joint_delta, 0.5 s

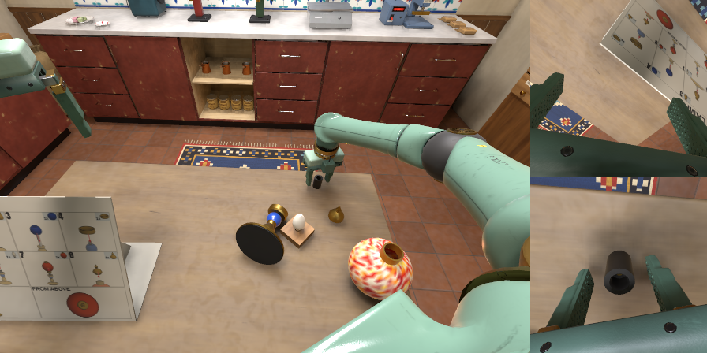R joints 64 48 -77 61 101 -84 -131, 523 -424 32, -1 0 -100, -21 -98 0, 56. L joints 126 25 -110 80 153 -108 84, 523 142 400, 0 -1 -100, 0 100 -1, 110. Torso joints 361. Base. Camera 130 -35 617, 61 -30 -74, -44 -90 0

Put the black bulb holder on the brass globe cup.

R496496501495494508495466 L500500500499500500500500 B500500500
